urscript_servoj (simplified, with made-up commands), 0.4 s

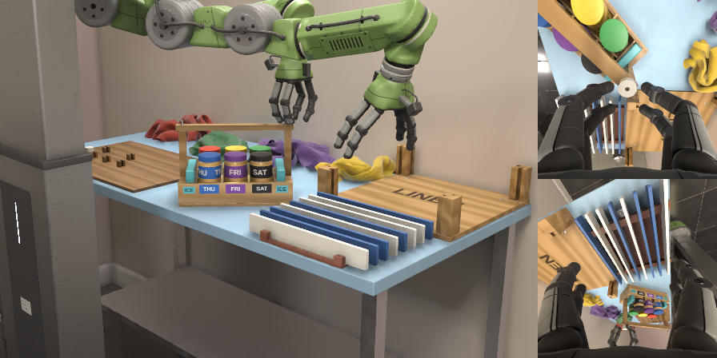R joints 70 15 61 23 128 154 -113, 291 -607 223, 11 33 -94, -95 31 0, 126, tips 18 -74 147, 18 74 147, -18 74 147, -18 -74 147. L joints -52 36 27 39 134 128 6, 434 -256 211, 0 0 -100, 100 1 0, 37, tips 19 26 147, 18 -27 147, -18 -26 146, -18 26 147. Torso joints 846. Base. Camera -818 -1402 532, 69 67 -27, 70 -71 0
right: servoj([1.2159, 0.2616, 1.0701, 0.4100, 2.2384, 2.6956, -1.9713])
right: rq_move(0)
right: set_thumb([0.018, -0.074, 0.147])
right: set_index([0.018, 0.074, 0.147])
right: set_middle([-0.018, 0.074, 0.147])
right: set_ring([-0.018, -0.074, 0.147])
left: servoj([-0.9069, 0.6309, 0.4727, 0.6873, 2.3404, 2.2417, 0.1122])
left: rq_move(181)
left: set_thumb([0.019, 0.026, 0.147])
left: set_index([0.018, -0.027, 0.147])
left: set_middle([-0.018, -0.026, 0.146])
left: set_ring([-0.018, 0.026, 0.147])
set_torso([0.846])
set_base([0.000, 0.000, 0.0000])

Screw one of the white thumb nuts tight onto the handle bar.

left: servoj([-0.8829, 0.6913, 0.3449, 0.7713, 2.3221, 2.2711, 0.9149])
left: set_ring([-0.018, 0.027, 0.147])
set_base([0.000, 0.000, 0.0001])
